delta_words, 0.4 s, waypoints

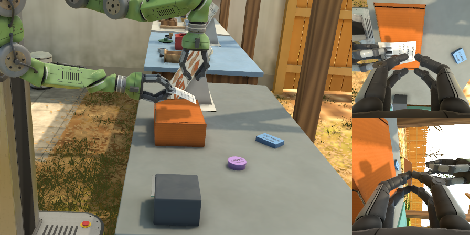R -3 417 1356, 99 9 6, 9 -100 0, 0, tips 19 -4 146, 18 6 146, -18 4 146, -18 -6 146. L 80 360 1362, 0 100 0, 100 0 7, 12, tips 19 14 147, 18 -14 147, -18 -14 146, -18 14 147. Base. Camera 1384, 2 36 93, 100 -6 0

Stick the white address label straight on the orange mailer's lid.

R right 1 down 28 tipnear 1 tipleft 7t499515492i500478488m500480489r500521489 L left 1 down 17 open 1t500500500i500500500m500500500r500500500 B500500500
